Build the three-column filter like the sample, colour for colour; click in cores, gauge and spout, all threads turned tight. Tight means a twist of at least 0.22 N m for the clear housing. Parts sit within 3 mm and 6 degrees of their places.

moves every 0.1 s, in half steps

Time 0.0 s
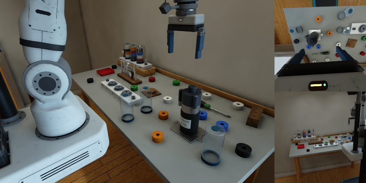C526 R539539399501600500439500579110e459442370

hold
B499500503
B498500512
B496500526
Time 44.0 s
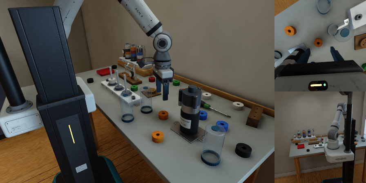C526 R523591416499600501476499597070e462464427

R507590490
R503564497
R500536500
R500518500
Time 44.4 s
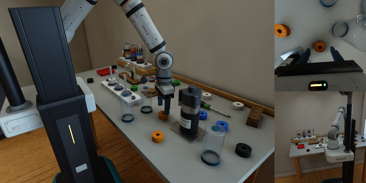C526 R524606415499600500476499597070e470472425

R500506500
hold
hold
hold
hold
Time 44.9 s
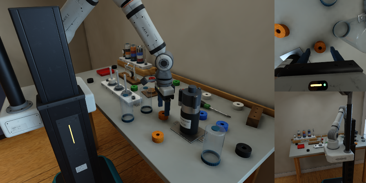C526 R524607415500600500476500597070e470473425

R500514500
R500528500
R500534500
R500530500
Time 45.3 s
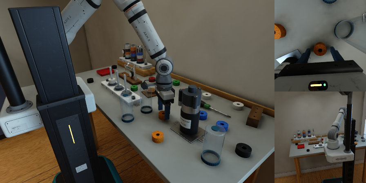C526 R524612415500600500476500597070e473476424

R500516500
hold
R500500500
R498500501499500498469
hold
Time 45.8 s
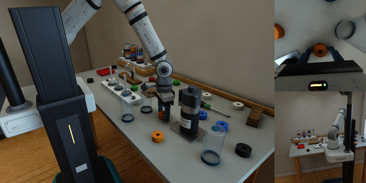C526 R524614415500600500476500597070e474477424

hold
hold
hold
hold
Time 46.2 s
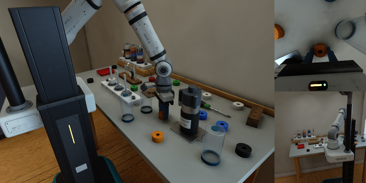C526 R524614415500600500476500597044e474477424

hold
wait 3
R500464500
R498428501
R494400507
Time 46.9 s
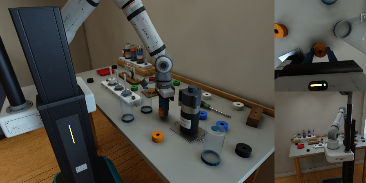C526 R524606415501600500476500597043e470472425

R491392513
R485390520
R478396528
R464418547
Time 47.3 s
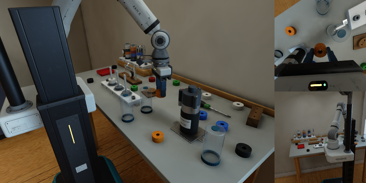C526 R521583419501600500476500597043e456459429

R449444567
R437468579
R432482586501500502500
R430490587
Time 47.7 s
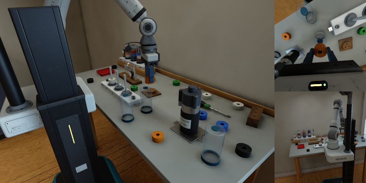C526 R508575435500600500476501597043e443450437

R431492589
R429492590
R429492590
R431492589
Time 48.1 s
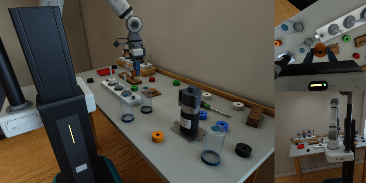C526 R493573454500600500476500597043e432446444

R433494588
R437496593501502502500
R441498597
R445500600
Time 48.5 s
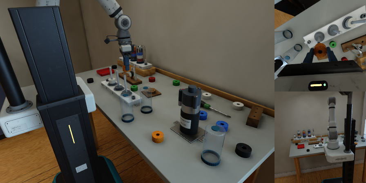C526 R480572473500600499477501597043e424443450

R444500598
R442500595
R437500593
R430502587
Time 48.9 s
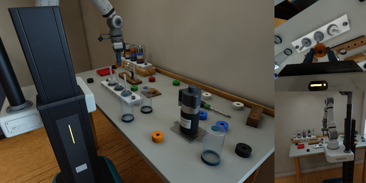C526 R467572493500600500477500597043e419443456

R427502580500500500500
R436508558
R452516535
R473514517
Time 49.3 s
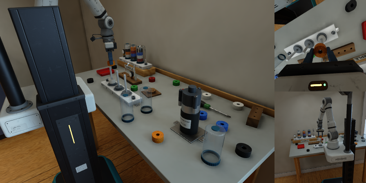C526 R454574506500600499477501597043e416444461

R485508507
hold
hold
hold
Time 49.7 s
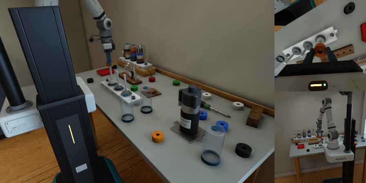C526 R452575507500600500477500597043e416444462

hold
hold
R501510502
R502524504
R502536504
